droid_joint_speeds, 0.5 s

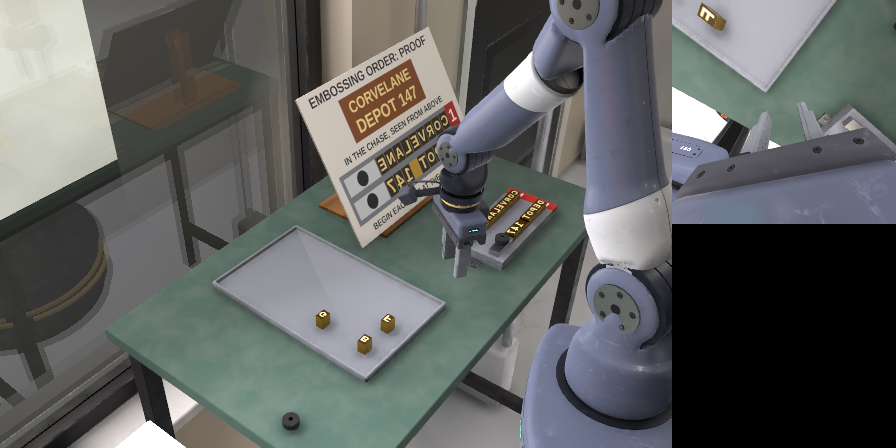R joints 36 28 114 -1 38 112, 323 -195 76, 0 -1 -100, 54 -84 1, 40. Torso joints 551. Base. Camera 212 780 874, 25 -76 -60, -95 -30 -2

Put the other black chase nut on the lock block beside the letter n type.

[-1.09, 0.08, -0.15, 0.02, 0.05, -0.90, 0.64, 0.000, 0.000, 0.000, 0.000]
